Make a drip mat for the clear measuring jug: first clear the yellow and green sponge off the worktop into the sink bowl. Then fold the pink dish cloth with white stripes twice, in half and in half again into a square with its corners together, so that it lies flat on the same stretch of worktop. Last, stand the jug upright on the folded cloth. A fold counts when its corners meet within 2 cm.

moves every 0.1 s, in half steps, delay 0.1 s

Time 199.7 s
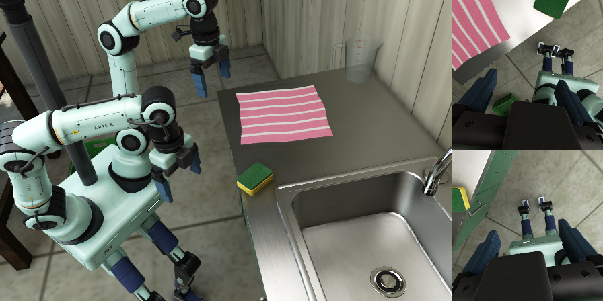C542 R453661397500600500441500419094e379612387 L475636463500600500441500419094e411605491

hold
R500494500 L500494500
R501478499e501480496 L501478499e508484511
R503456497e503458492 L501458499e511466517
R506438497499500499500e504436487 L504438499499500499500e514448520
R506430497e503426486 L506432497e513440516
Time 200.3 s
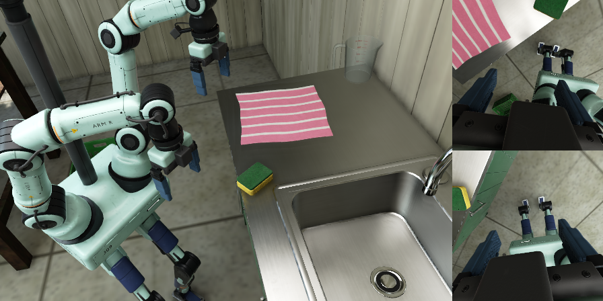C542 R453657397500600500441500419094e380608387 L475632464500600500441500419094e412602493

R504434496e502424484 L506434497e510438513
R500444500e500424480 L500446500e506440511
R496464504501500501500e497432480 L496464501501500501500e498450513
R494486503 Le497468511
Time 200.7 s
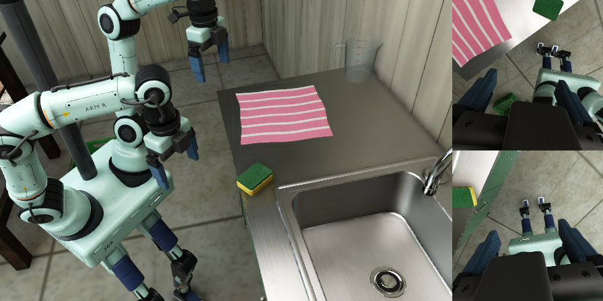C542 R454647397501600499441500419094e380596384 L475623463501600499441500419094e413593495

L499496501
L497500503
hold
hold
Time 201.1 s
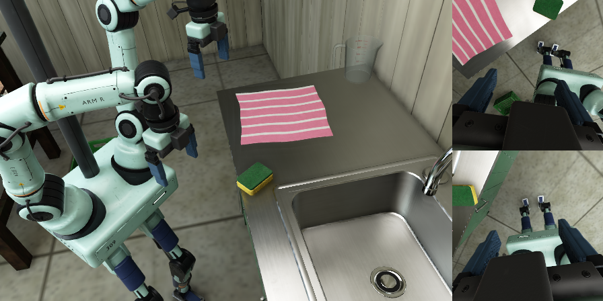C542 R453647397500600500441500419094e380593383 L475622463500600500441500419094e413591496

hold
hold
L503508494500494500500
L506520492500488500500
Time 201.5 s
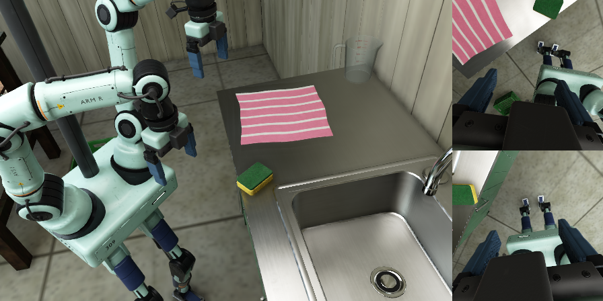C542 R453646397500600500441500419094e380593383 L475621463500600500441500419094e413591496

L512540483500476500500
L520558475500466500500
L524572468500456500500
L527580465500452500500
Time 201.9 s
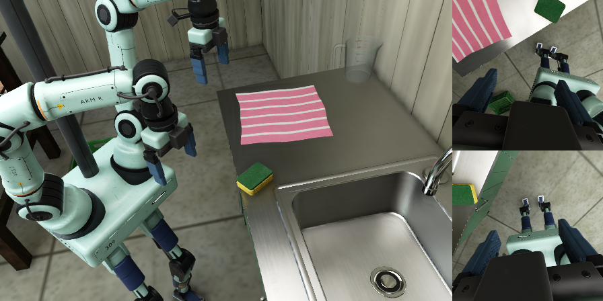C542 R453646397500600500441500419094e380593383 L477627461500600500452500412094e414591495

L526584464500448500500
L526586464500448500500
L527586462499448499500
L529586464499448499500
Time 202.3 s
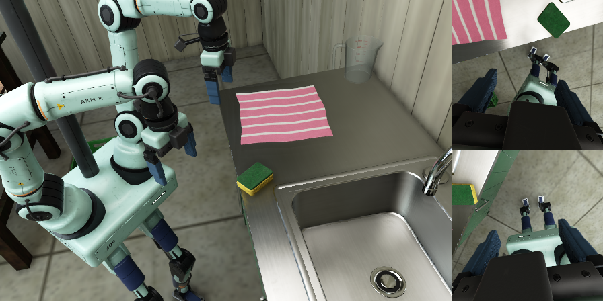C542 R453646397500600500441500419094e380593383 L481640455500600500477500403094e417590493

L527586462499448499500
L527586462500448500500
L527586462500448500500
L527586462500448500500
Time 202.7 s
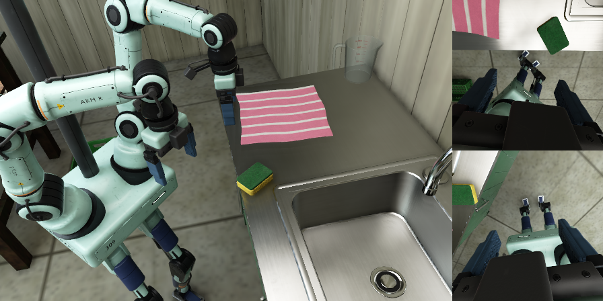C542 R453646397500600500441500419094e380593383 L485654450500600500504500400094e424591490

L527586462500448500500
L529586464499448499500
L527586462499448499500
L527586462499448499500
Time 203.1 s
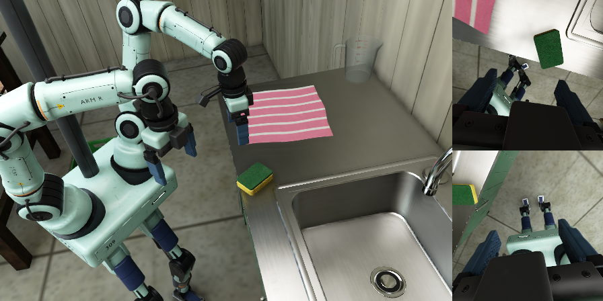C542 R453646397500600500441500419094e380593383 L489667444500600500532500405094e432593488

L526584464500450500500
L524578465500452500500
L520564472500460500500
L514548478499470499500
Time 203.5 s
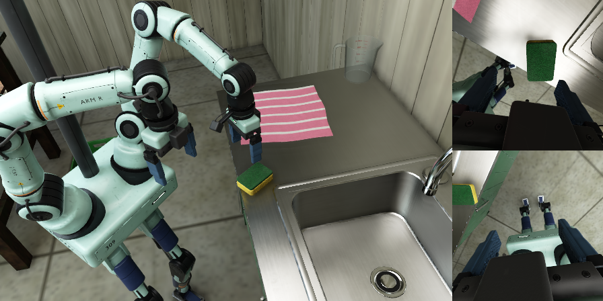C542 R453646397500600500441500419094e380593383 L493680438500600500555500417094e442596485

L510530487499482499500
hold
hold
hold
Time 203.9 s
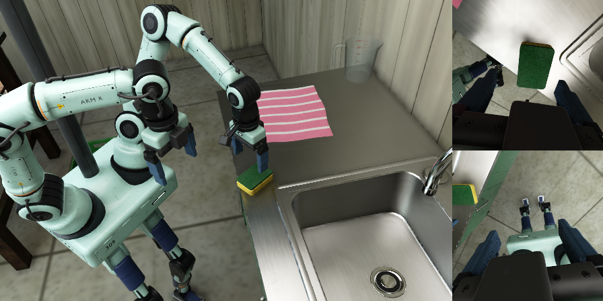C542 R453646397500600500441500419094e380593383 L495685436500600500564500423094e445597484

hold
L503512497500498500500
L507528493500496500500
L511550489501494501500
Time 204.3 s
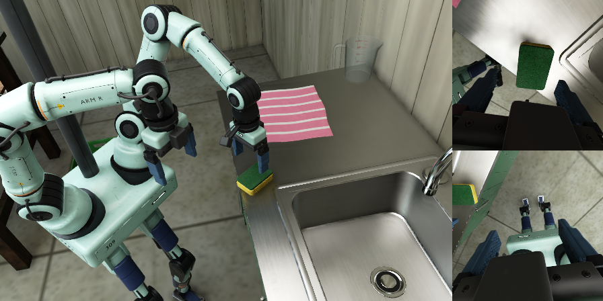C542 R453646397500600500441500419094e380593383 L495686436500600500565500424094e446597484

L514566486501494501500
L510572487
L506570492
L501558496
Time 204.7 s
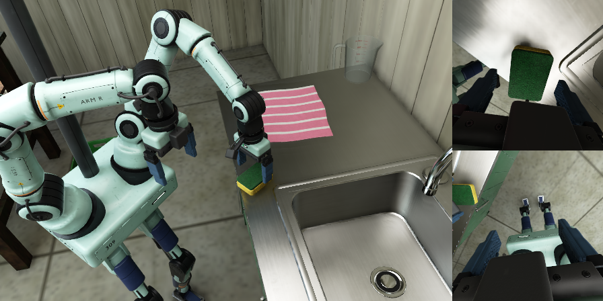C542 R453646397500600500441500419094e380593383 L497696434499600500567501425094e453601482

L500544500
L500528500
L500514500499500499474
L500502500
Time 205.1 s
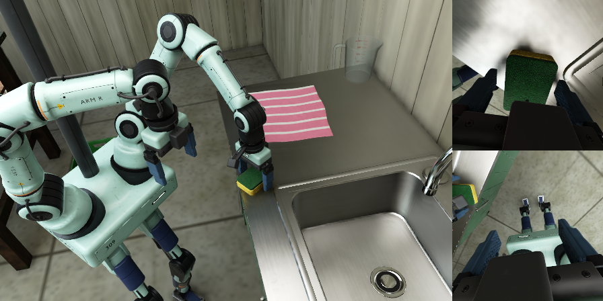C542 R453646397500600500441500419094e380593383 L497702434500600500567500425077e455603481

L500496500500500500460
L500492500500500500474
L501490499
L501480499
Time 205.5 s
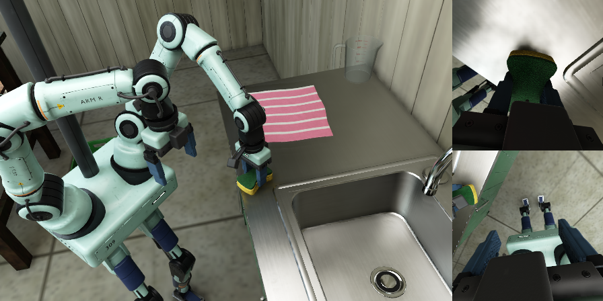C542 R453646397500600500441500419094e380593383 L497701434500600500567500425044e455602481

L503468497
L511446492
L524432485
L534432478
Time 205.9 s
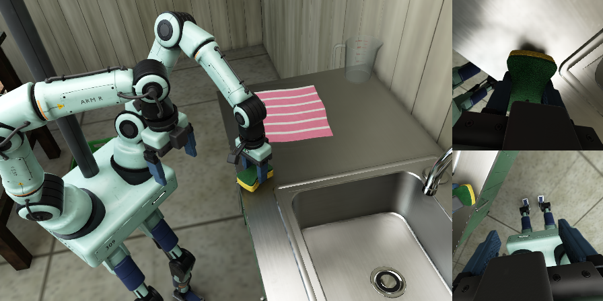C542 R453646397500600500441500419094e380593383 L498695433500600500567500425055e453601481

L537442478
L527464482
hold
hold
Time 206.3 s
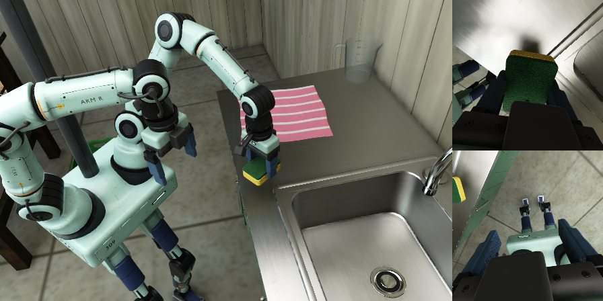C542 R453646397500600500441500419094e380593383 L503687430500600500567500425064e454602480

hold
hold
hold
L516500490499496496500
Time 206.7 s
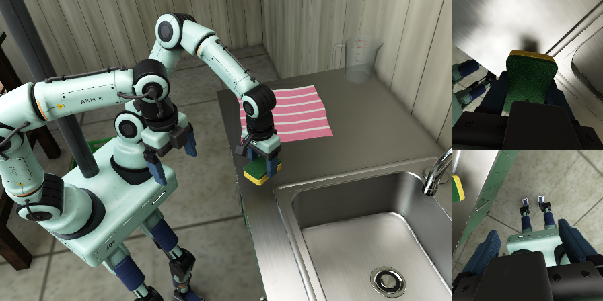C542 R453646397500600500441500419094e380593383 L503687430500600500567500425045e454602480

L534500478496494493500
L567500457490490487500e537528483
L597502439486486483500
L620502425482482479500
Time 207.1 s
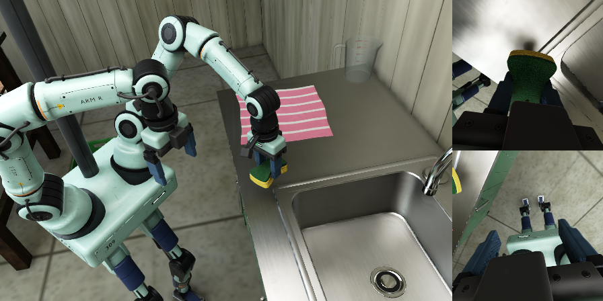C542 R453646397500600500441500419094e380594383 L511687425505600497569494428044e458605478

L633502415481480474500
L637500411479478473500
L638502410479478473500
L640500408479478473500
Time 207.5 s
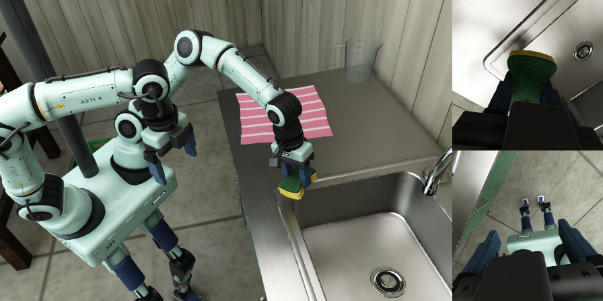C542 R453646397500600500441500419094e380594383 L531687412518598488575478438044e468614469

L641500410478478471500
L641500410478478471500
L637504414481478471500
L623520422482480476500
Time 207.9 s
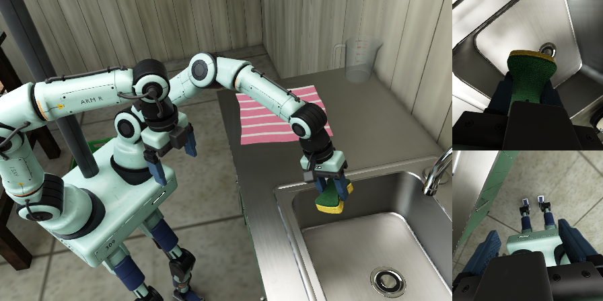C542 R453646397500600500441500419094e380594383 L552688398533592480578461450044e475626457

L601542435485484479500
L568578456490490484500
L540610475494494489500e523570480
L519634487
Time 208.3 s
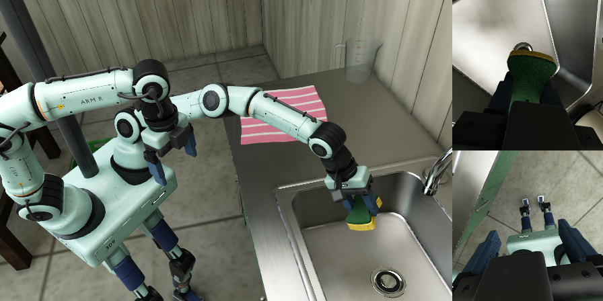C542 R453646397500600500441500419094e380594383 L565697390543587477577452458044e480640447

L507644496
L501644499499500499500
L500638500
L500622500
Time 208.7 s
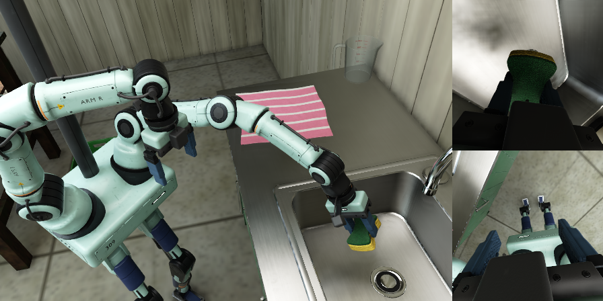C542 R453646397500600500441500419094e380594383 L566719389544587477576450459044e483650447

L500604500
L500582500
L500564500
L500546500
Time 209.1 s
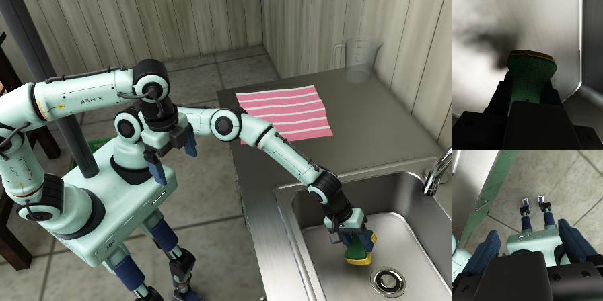C542 R453646397500600500441500419094e380594383 L566733389544587477576450459044e484658445

L500532500
hold
hold
hold
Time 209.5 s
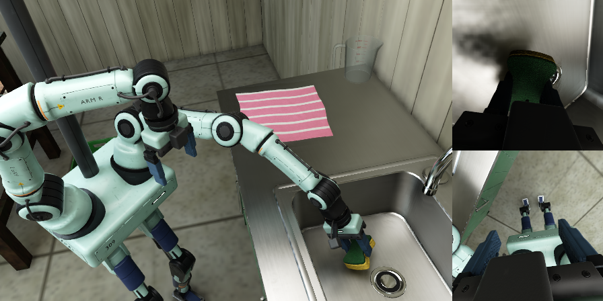C542 R453646397500600500441500419094e380594383 L566737389544587477576450459044e484660445

hold
L500498500500500500520
L500496500500500500540
L500494500500500500527
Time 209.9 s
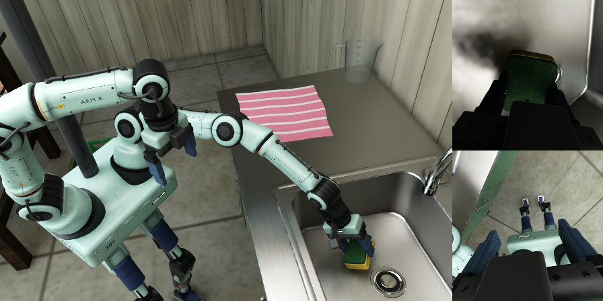C542 R453646397500600500441500419094e380594383 L566737389544587477576450459084e484660445

L500490500
L500480500
L500462500
L500432500
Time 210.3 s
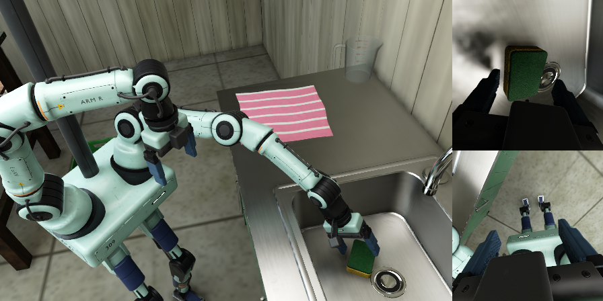C542 R453646397500600500441500419094e380594383 L566734389544587477576450459085e484658445

L500402500
L500376500
L499362499
L499358499
